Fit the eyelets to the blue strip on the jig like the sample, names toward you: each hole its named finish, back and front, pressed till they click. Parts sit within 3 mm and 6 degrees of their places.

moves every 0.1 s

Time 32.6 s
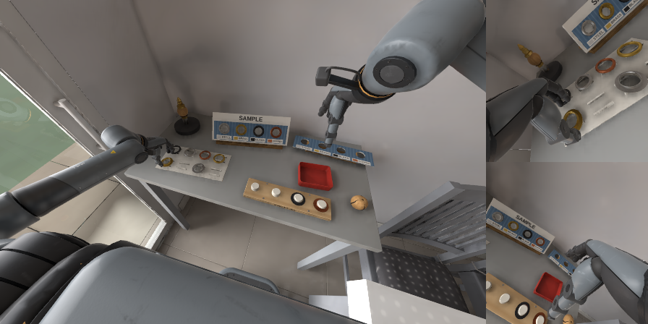C551 R553564332499600500527500596096t517487622i529606623m506607625r482607621e618541260 L413634368500600500477500403060t517492624i527415625m506415624r487460566e378571260

L478502507
L489501503
hold
L500500500
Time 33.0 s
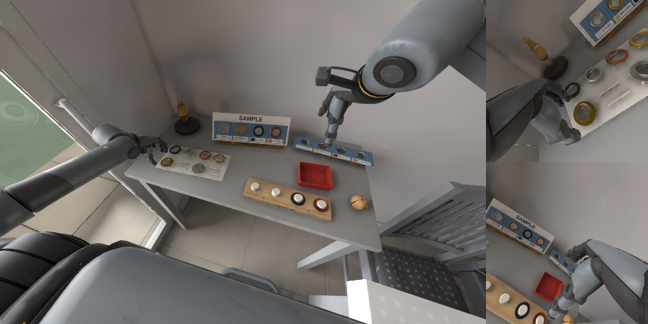C551 R553564332499600500527500596096t517487622i529606623m506607625r482607621e618541260 L406634370500600500477500403060t517492624i527415625m506415624r487460566e378570261

hold
hold
L502501500
L506502499500501500500
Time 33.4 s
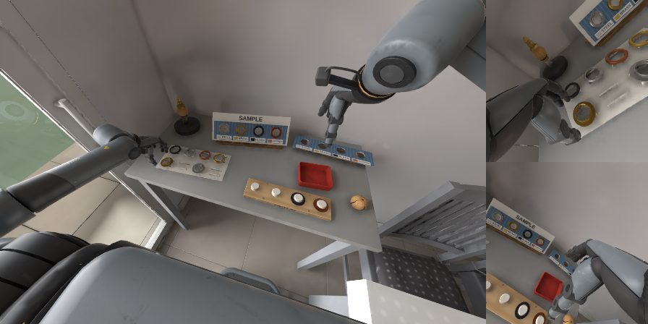C551 R553564332499600500527500596096t517487622i529606623m506607625r482607621e618541260 L407635370500600500477500403060t517492624i527415625m506415624r487460566e378570261

L511504498
L514507498500502500500
L512510498
L507511499
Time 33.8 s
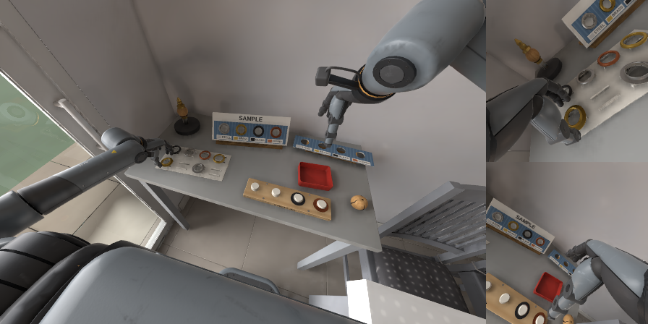C551 R553564332499600500527500596096t517487622i529606623m506607625r482607621e618541260 L412637369500600500475500403060t517492624i527415625m506415624r487460566e378573261

L503510499
L501509500t500499500i500501500m500501500
L500506500500499500500t500495500i500505500m500505500
L499502500500498500500
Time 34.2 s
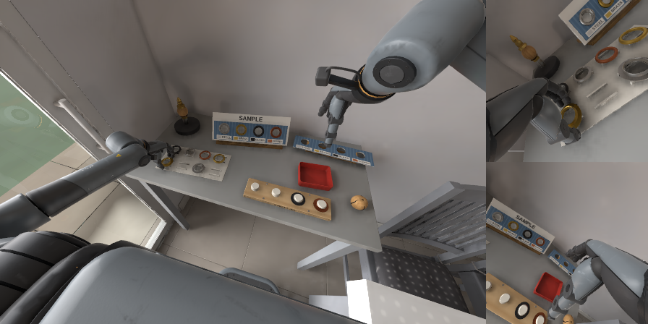C551 R553564332499600500527500596096t517487622i529606623m506607625r482607621e618541260 L412641369500600500475500403055t517489624i527418625m506418624r487460566e379575262

L500500499500497500500t500495500i500505500m500505500
Lt500496500i500505500m500505500
L500500500500498500500t500501500i500505500m500505500
Lt500498500i500501500m500501500
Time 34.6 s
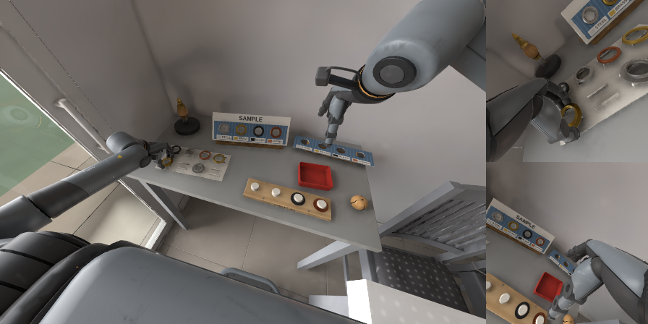C551 R553564332499600500527500596096t517487622i529606623m506607625r482607621e618541260 L412641369500600500479500402050t516489624i526423625m506423625r487460566e380576261

Lt501493500i500501500m500501500r500500498
Lr500500497
Lt501492499i500503499m500502499
L500496500m500503499r500500497
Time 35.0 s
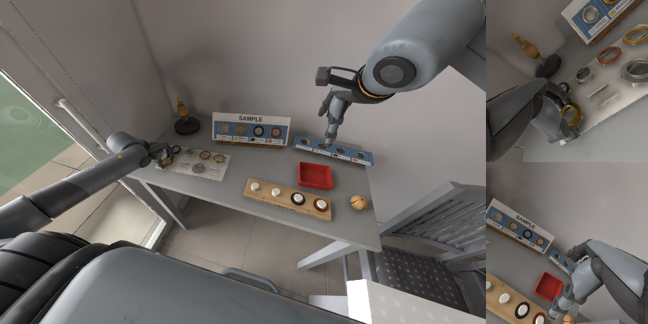C551 R553564332499600500527500596096t517487622i529606623m506607625r482607621e618541260 L412641369500600500479500402048t517486624i526421625m506421625r487460563e380576261

L500489500r500500497
L510484497t500494500
L524482492r500499498
L537483487
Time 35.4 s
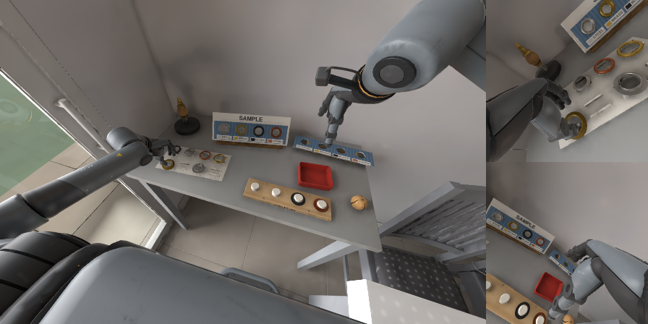C551 R553564332499600500527500596096t517487622i529606623m506607625r482607621e618541260 L419634367500600500479500402041t517481623i526424624m506424624r487459560e379575261

L546488484t500496499i500503500m500503500r500499498
L550493483t500498500i500502501m500502501r500501507
L543495486t500497501i500503501m500504501
L523497493i500504500m500504500
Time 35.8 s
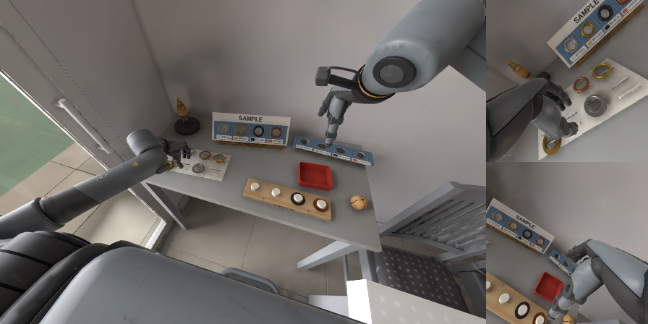C551 R553564332499600500527500596096t517487622i529606623m506607625r482607621e618541260 L438631360500600500479500402035t517478624i526427625m506428625r487460566e381579261

Lt500496500i499505500m500505500
Lt500494500i500505500m500505500
L500500500t500494499i500505500m500505500
Lt500495500i500505500m500505500
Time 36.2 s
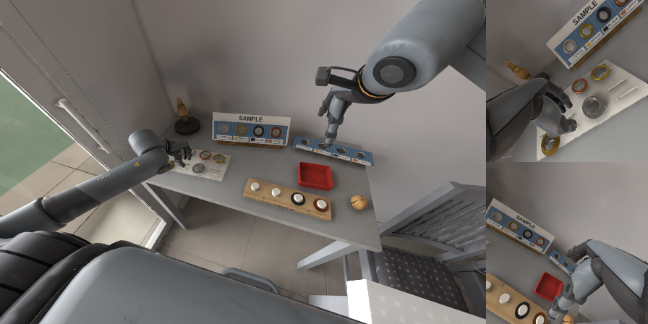C551 R553564332499600500527500596096t517487622i529606623m506607625r482607621e618541260 L438631360500600500479500402022t517472624i525434625m506434625r487460567e381580262

Lt500496500i500505500m500505500
Lt500496500i500505500m500505500
Lt500495500i499505500m500505500
Lt500495500i499505500m500505500
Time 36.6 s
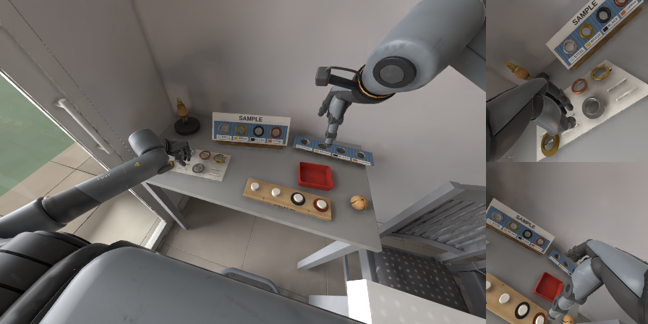C551 R553564332499600500527500596096t517487622i529606623m506607625r482607621e618541260 L438631360500600500479500402012t517468624i525439625m506439625r487460567e381580262

Lt500495500i499506500m500505500
Lt500495500i499506500m500506500
Lt500497500m500503500
L498497500t500507500i501492500m500492500
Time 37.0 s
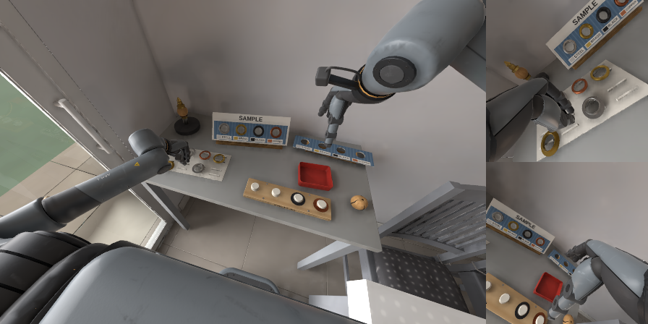C551 R553564332499600500527500596096t517487622i529606623m506607625r482607621e618541260 L438631360500600500479500402000t517462624i524446625m506445625r487460567e381580262

L495493501t500514500i502484500m500485500
L487494504t500518500i502482500m500482500
L477501506500501500500t500518500i502482500m500482500
L476504506500506500500t500517500i502484500m500483500
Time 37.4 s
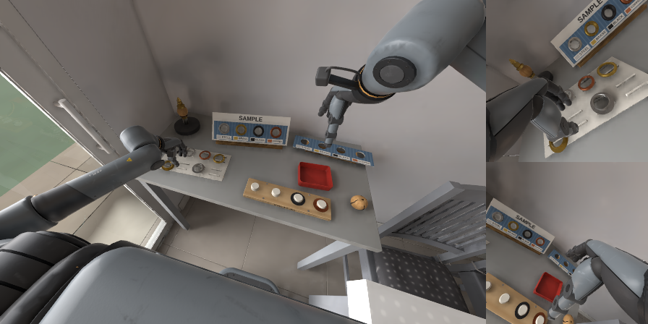C551 R553564332499600500527500596096t517487622i529606623m506607625r482607621e618541260 L431630362500600500477499403043t517483624i526423625m506423625r487460567e380577261

L482503505500513500500
L486501504500517500500
L487500504500518500500
L487500504500518500500
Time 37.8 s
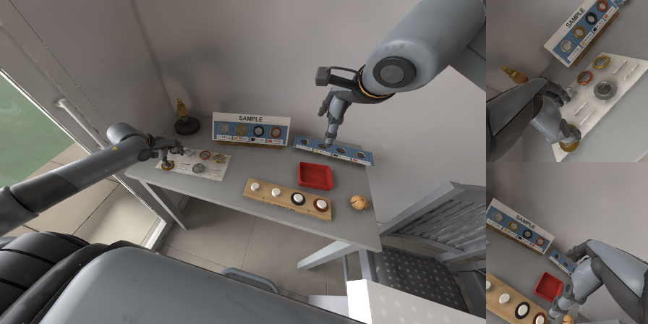C551 R553564332499600500527500596096t517487622i529606623m506607625r482607621e618541260 L426631364500600500456500410060t517491624i527416625m506415625r487460567e377569262

L486500504500518500500
L485500504500519499500
L486501504500519499500
L484503504500516500500
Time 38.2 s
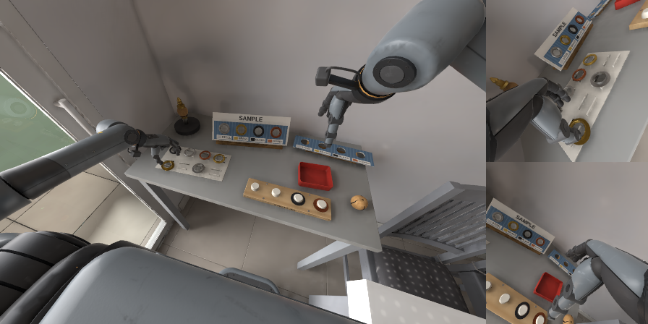C551 R553564332499600500527500596096t517487622i529606623m506607625r482607621e618541260 L419631366500600500431500427060t517492624i527416625m506415625r487460567e377565265

L480506506500511500500
L480506506500506500500
L484506504
L489504502
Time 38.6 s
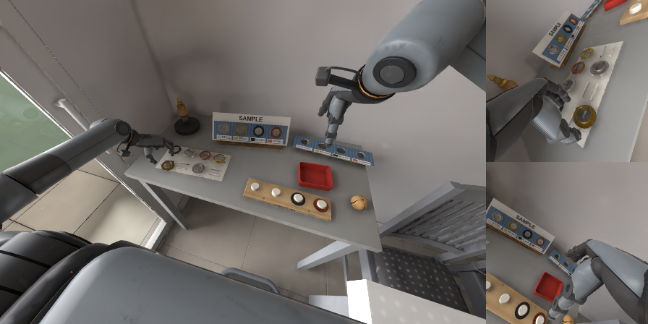C551 R553564332499600500527500596096t517487622i529606623m506607625r482607621e618541260 L411634368500600500426500433060t517492624i527416625m506415625r487460567e379568267

L496502501
hold
hold
hold
hold
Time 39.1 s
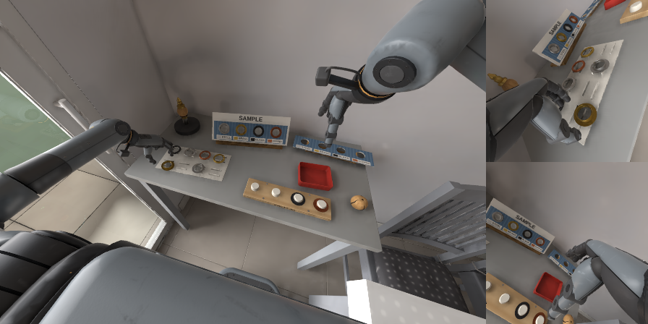C551 R553564332499600500527500596096t517487622i529606623m506607625r482607621e618541260 L411634368500600500426500433060t517492624i527416625m506415625r487460567e379569268

L502501498500503501500
L504502496500507502500
L507504495501512503500
L509505493501515504500
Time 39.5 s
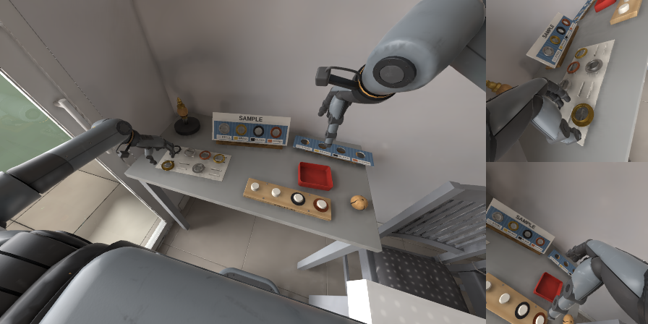C551 R553564332499600500527500596096t517487622i529606623m506607625r482607621e618541260 L412635367497600501419498441060t517492624i527416625m506415625r487460567e379569268

L509506493501515504500e501499505
L507507494501515504500
L505509495501510503500
L503510497500504501500
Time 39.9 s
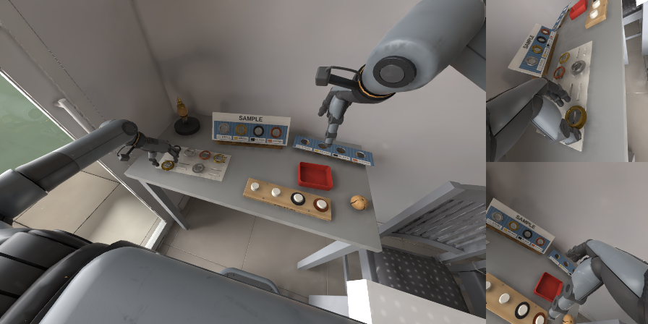C551 R553564332499600500527500596096t517487622i529606623m506607625r482607621e618541260 L415638364492600504409494458060t517492624i527416625m506415625r487460567e380570270

L501511498
L500510500t500498500i500502500m500503500
Lt500496500i500504500m500505500
L499503500500498501500i500505500m500505500
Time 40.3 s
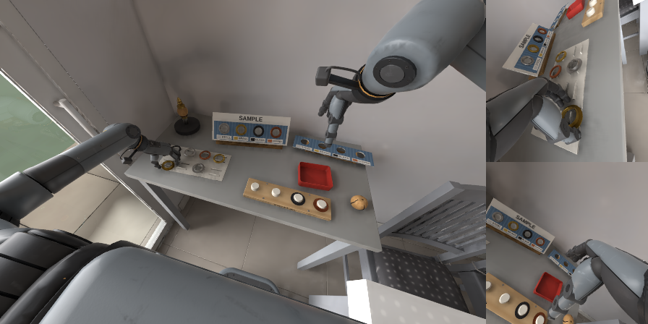C551 R553564332499600500527500596096t517487622i529606623m506607625r482607621e618541260 L415641364492600504409494459057t517490624i527417625m506417625r487460567e380572271

L499503500500497501500t500496500m500505500
L498503500500497500500t500496500i500505500m500506500
Lt500496500i500505500m500506500
Lt500501500i500505500m500506500
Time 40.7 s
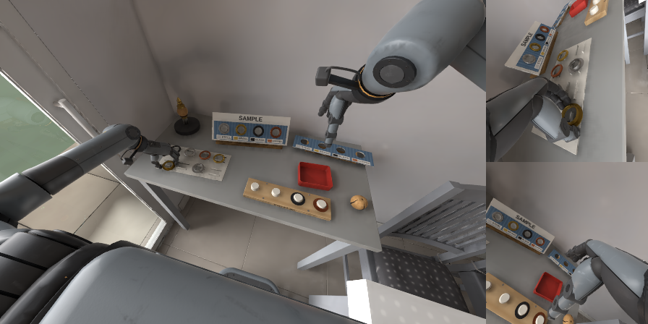C551 R553564332499600500527500596096t517487622i529606623m506607625r482607621e618541260 L415641364492600504410495456048t517487624i527420625m506424625r487460567e380572270

L499503499500500501500i500505500m500500499
Li499505500
Li499505500
L498503499500500499500i499506500
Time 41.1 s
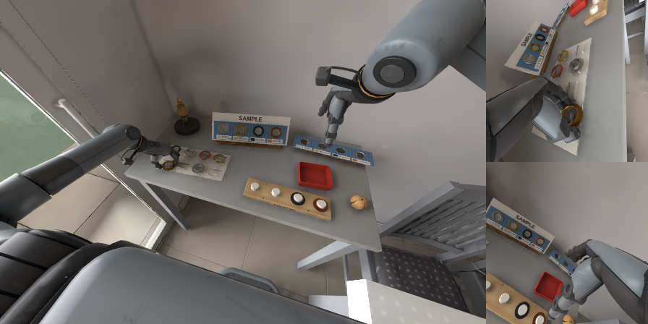C551 R553564332499600500527500596096t517487622i529606623m506607625r482607621e618541260 L415641364492600504410495456048t517488624i526424625m506424624r487460567e380572270

L498503499501500497500
L498503499502500496500t500498499i500502499
L498502500502500496500t500493499i500503499m500502500r500500498
L499501500501500497500r500500497
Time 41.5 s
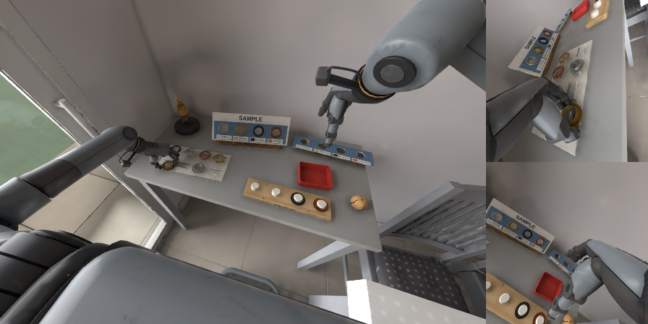C551 R553564332499600500527500596096t517487622i529606623m506607625r482607621e618541260 L415642364498600507410501456046t517487623i526426624m506424624r487460567e380573268

L500500500t500493500i500504500m500503500r500500497
L500499500m500503500r500500497
L500498500i500504500m500503500r500500497
L500496500r500500497
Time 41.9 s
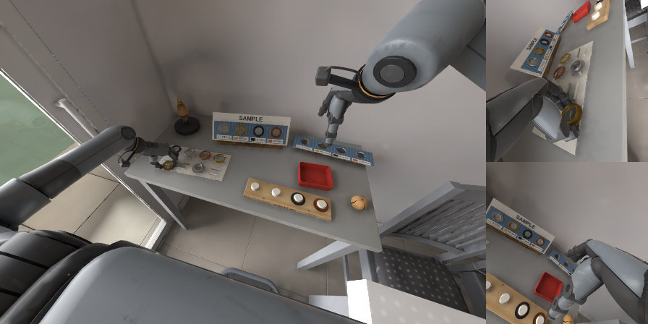C551 R553564332499600500527500596096t517487622i529606623m506607625r482607621e618541260 L415641364499600507410502456043t517485624i526427625m506425625r487460562e380574268

L500494500r500500497
L500491500
L500490500
Lr500499499
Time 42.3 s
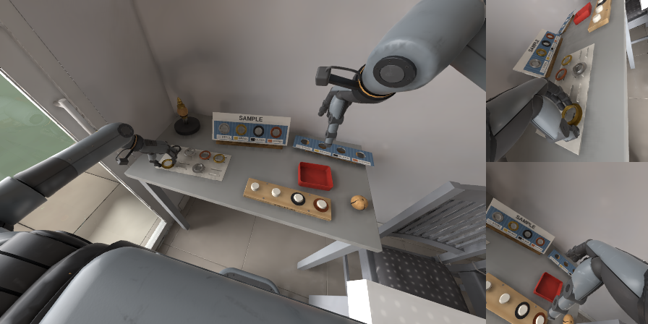C551 R553564332499600500527500596096t517487622i529606623m506607625r482607621e618541260 L415638364499600507410502456043t517486624i526427625m506425625r487460560e380572267

hold
L500500500
hold
L500499500
L500494500
